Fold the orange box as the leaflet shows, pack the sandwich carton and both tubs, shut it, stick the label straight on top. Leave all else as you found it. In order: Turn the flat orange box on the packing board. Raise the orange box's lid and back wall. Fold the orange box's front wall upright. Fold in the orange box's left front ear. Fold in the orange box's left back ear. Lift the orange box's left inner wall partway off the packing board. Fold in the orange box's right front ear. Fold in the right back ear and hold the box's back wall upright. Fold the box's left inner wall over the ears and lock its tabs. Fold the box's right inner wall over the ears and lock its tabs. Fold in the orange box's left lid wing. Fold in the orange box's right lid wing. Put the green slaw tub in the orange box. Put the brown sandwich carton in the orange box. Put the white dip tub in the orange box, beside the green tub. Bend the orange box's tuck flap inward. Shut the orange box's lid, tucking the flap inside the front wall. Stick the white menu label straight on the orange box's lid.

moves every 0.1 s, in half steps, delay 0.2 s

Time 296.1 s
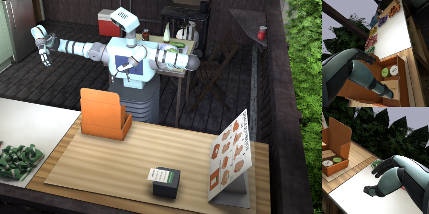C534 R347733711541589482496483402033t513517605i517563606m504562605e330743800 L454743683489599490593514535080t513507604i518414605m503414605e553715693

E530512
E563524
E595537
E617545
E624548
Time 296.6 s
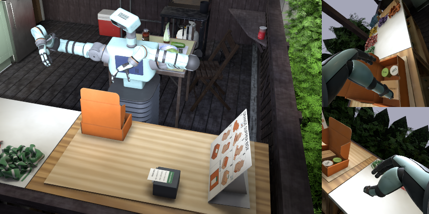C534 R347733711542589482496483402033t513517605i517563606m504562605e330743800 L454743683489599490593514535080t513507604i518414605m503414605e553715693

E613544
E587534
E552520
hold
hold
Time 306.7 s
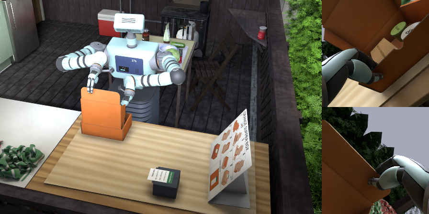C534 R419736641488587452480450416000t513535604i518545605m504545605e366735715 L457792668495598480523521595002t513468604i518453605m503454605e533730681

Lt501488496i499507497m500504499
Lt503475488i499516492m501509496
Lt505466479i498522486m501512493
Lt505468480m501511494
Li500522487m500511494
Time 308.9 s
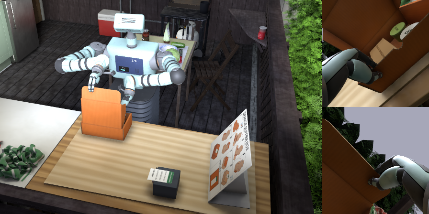C534 R420736644484572433484431430000t513535604i518545605m504545605e363740716 L457792668495598480523521595000t513465603i517456605m501456604e533730681

R504506522465500509500e491522507
R504508522463500509500e492526505
R506512524465500509500e494530505
R504516522469500509500e496530504
R501522508e500520502
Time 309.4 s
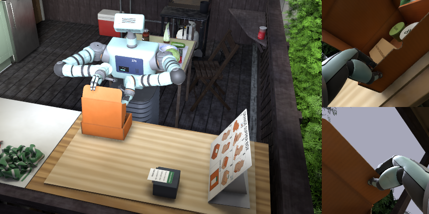C534 R421738649480546414489411455000t513535604i518545605m504545605e361747718 L457792668495598480523521595000t513465603i517456605m501456604e533730681

R497526492496500500500e502512500
R492526475504500500500e500502500
R489528461506500499500e502496500
R486530457502500500500e500498500
R486530459498500500500e504504498
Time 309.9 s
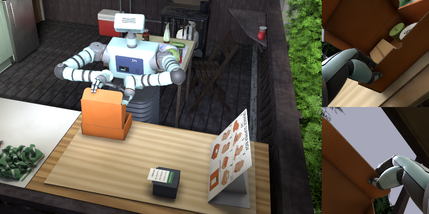C534 R421744646479540411491408461000t514536603i518545605m504546605e361750718 L457792669495598480523521595000t513465603i517456605m501456604e533730681

R487534461496500502500e506508495 Lt504469481m503511493
R487534463494500503500e508510495
R487536465492500503500e510514495
R487540467490502503500e512518495
R485546469488502501500
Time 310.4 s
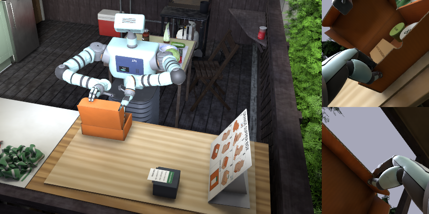C534 R419750637479534408493406467000t514535604i518545605m504546605e362751717 L458792668495598480523521595000t513465603i517456605m504455604e533730681

R486544475490500501500
R492518499500500500500
R498486522512500499500
R501466536516500497500
R501462536514500497500t503526486i498481491m500488495e486476505
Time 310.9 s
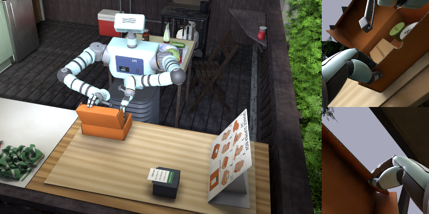C534 R418754632478523405495403478000t514536604i518546605m505547606e365756716 L458792668495598480522521595000t513465603i517456605m505455604e533730681

R500476520t501510496i499494498m500497499
Rt500500499i500502501m500503501 Lm500513492
R498498500t500500499i500503500m500503500
Rt500499500i500503500m500503500
Rt500498500i500502500m500503500 Lm502512493
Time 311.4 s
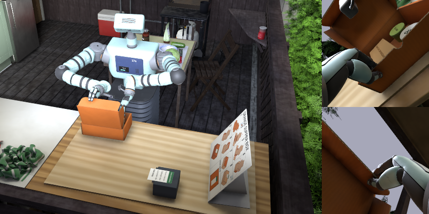C534 R419749638478530407494405471001t514534604i518548606m505548606e362752717 L457792668495598480523521595000t513465603i517456605m502456604e533730681

Rt500493501i500505500m500506500
Rt499490500i500509499m499509499
R498498502t499491501i500508499m499509499
Rt499494500i500506499m499507499
Rm499501500
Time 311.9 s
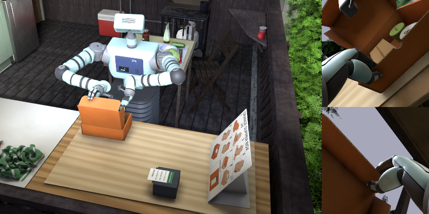C534 R418749638478530407493405470020t514526604i518558605m504558605e362752717 L457792668495598480523521595000t513465603i517456605m504455604e533730681

Rm500497500
Ri499499499 Lt502476488i499517492m500510495
Ri499497500m500497500 Lt501491497i500506498m500503499
Ri500497501m500497500 Lt500501500i500499500m501500500
Ri500497501 Lt500501500m501499500
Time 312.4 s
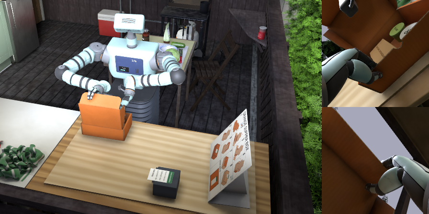C534 R418749638478530407493405470024t513523604i517560604m504559605e362752717 L457792668495598480523521595000t513465604i518455605m502455605e533730681

Ri500497500m500497499 Lt500501499i499498499m500498499
Ri500497500 Lt500501499i500498499m500498499
Ri500497500 Lt500505500i500494500m500494500
Lt500513501i500489501m500489501
Rm499498500 Lt500516501i500486501m500486501
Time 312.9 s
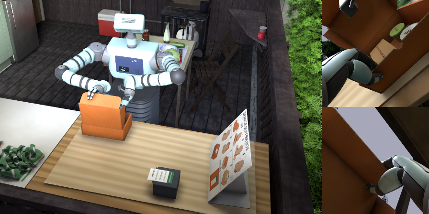C534 R418749638478530407493405470022t513523604i518558606m504558605e362752717 L457792668495598480523521595003t513468603i517452604m503452604e533730681

Lt500512501
Ri500498499 Lm500494500
Lt500502500
hold
Rm501498500
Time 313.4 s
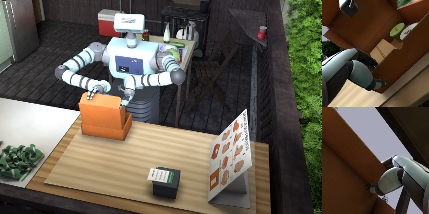C534 R418749638478530407493405470022t513523604i518557605m503557605e362752717 L457792668495598480523521595034t512484605i517438605m503438605e533730681

R497494508502500498500
R477480534508500497500
R453466560514500497500m500499499e445476541
R429466564514500497500i500501500m500501499e431464558
R414474554514500497500m500502500e426460573 L498488504t500503500i501497500m500498500
R411488542520496496500e429452585 L500452504502500500500t500508500i501492500m500492500
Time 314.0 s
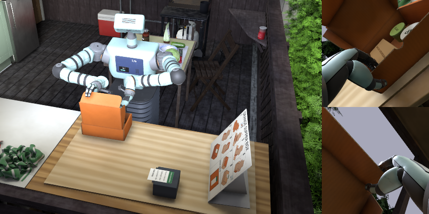C534 R411745646479537410492407464020t513523604i518556605m504556605e351747726 L457792668495598480523521595034t512484604i517437605m503437605e533730681

R419496533526490496500m500500501e436444594 L502410502506500497500t500513500i500487500m500487500
R434502526530486495500e450444591 L504392502506500497500t500516500i500484500m500484500
R448506521532484495500m500499500 L504388502506500499500t500518499i500486500m500483500
R455510518532484495500 L500390498506500499500t500514499i500490500m500486500
R459510518532482495500 L496390496506500497500i500492499
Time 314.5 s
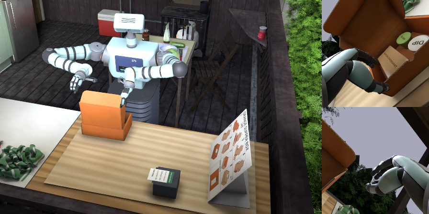C534 R390745655488557419493418443022t513523604i518557605m504557606e335733750 L458773669496598483523517596065t512499605i518421606m503422605e538715686

R459510518532482495500 L490390497506500497500
R457510518532482495500 L484390497506500497500
R459510516534482495500 L482390498506500499500
R459510516532482495500 L486398497506500499500
R459510516532482495500 L494438499
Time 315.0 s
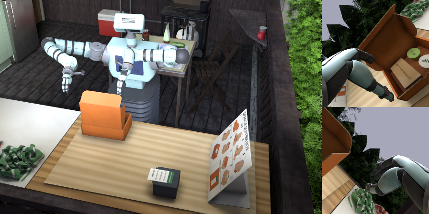C534 R380749660502577436500436423021t513523604i518557605m504556605e332726764 L455746668498599489523512597081t512510603i518411604m503411605e537704692

R463508515530482495500 L500478500
R481502510518488496500
hold
hold
hold
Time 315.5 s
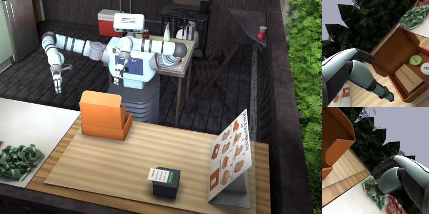C534 R370752664514590459510457410021t513523604i518557605m504556605e332721771 L453732667498600491523509597081t512510603i518411604m503411605e534698695

L502498504
hold
R504498502
R506500499 L504500502
hold
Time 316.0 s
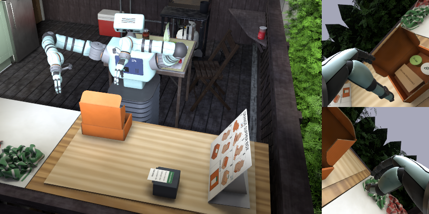C534 R370752664514590459510458410021t513523604i518557605m504556605e332721771 L453732667498600491523509597081t512510603i518411604m503411605e534698695

hold
hold
hold
hold
hold
R502496502
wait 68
L485494463504498500500
L465492427510498497500
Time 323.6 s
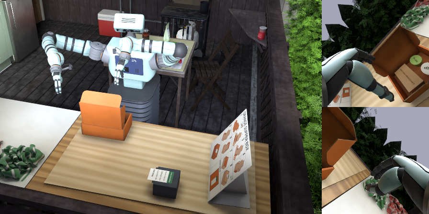C534 R370752664514590459510458410021t513523604i518557605m504556605e332721771 L453733667498600491523509597081t512510603i518411604m503411605e535698695

L456496414510498497500
L456496414508498499500
L458494415508498499500
L463492417508498499500
L466500415506496499500
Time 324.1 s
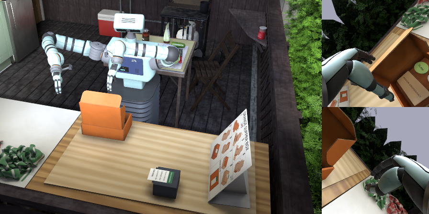C534 R370753663514590459510458410021t513523604i518557605m504556605e332721770 L443732647500600500522499598081t512510603i518411604m503411605e517704689

L472514416506498499500
L482540433504498500500
L494560460502498500500
L505550506506500499500
L514536547510500499500
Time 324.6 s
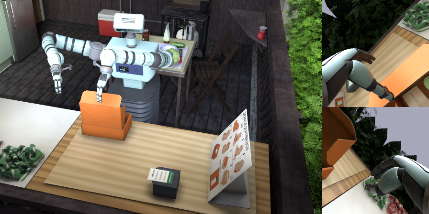C534 R370752664514590459510458410021t513523604i518557605m504556605e332721771 L435736628502600508520491598081t512510603i518411604m503411605e498711688

L518530565512498499500
L518528567514500497500
L514528565514500497500
L513530561514500497500t500501500
L513534551
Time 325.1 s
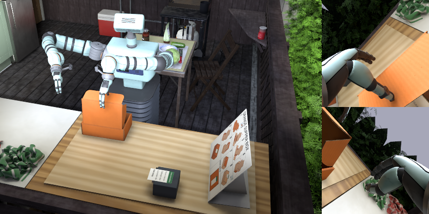C534 R371752664514590459510458410021t513523604i518557605m504556605e332721771 L437747638504598517519482597081t513510603i518411604m503411605e507714685

L512538541
L509542537t501500500
L509542535
L509542535
L509544535500500500500t500496501
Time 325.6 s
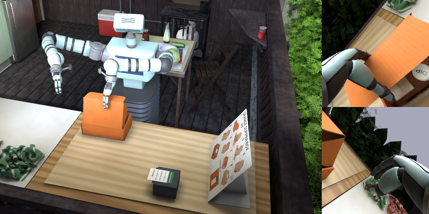C534 R370752664514590459510458410021t513523604i518557605m504556605e332721771 L440758651505597523519477595081t513512603i518410604m503409605e515715683

L506542526490500503500t500495502i500504502m500504501
L505536514480500504500t500496501m500504501
L505532510476500504500t500496501i500503501
L503534508478500506500t500495502m501503501
L499538490486500503500
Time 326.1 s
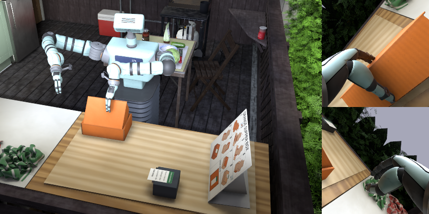C534 R370752664514590459510458410021t513523604i518557605m504556605e332721770 L441769658503599511519489597081t513513602i518411604m503410605e520718682

L498542474t500495502
L498534476498500500500t500494502
L501524488496500502500t500493502i500499500
L502524498498500502500t500492502m500502501
L505522506498500500500
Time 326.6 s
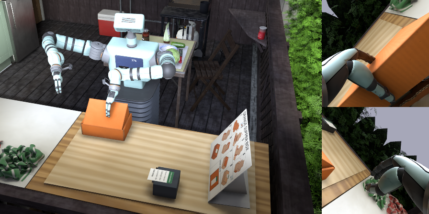C534 R371752664514590459510458410021t513523604i518557605m504556605e332721770 L440777655500600500519500598081t513513602i518412604m504410605e520723681

L505520510
L505518512504500500500t500493502
L505514506i500503501m500505502
hold
Lm500506502
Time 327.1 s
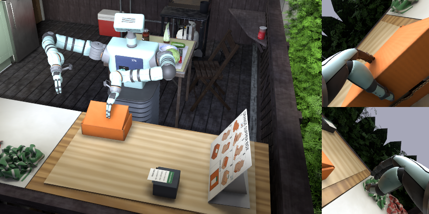C534 R371752664514590459510458410021t513523604i518557605m504556605e332722770 L441780657499600494520506598081t513510603i517410604m504408605e520724680

hold
Lt499493502m499507502
Li501504502m499508502
hold
Lm500509502
L504506500t500492502i501505502m500510502
L505506508510498497500
L505504516516498497500t500491502m500511502
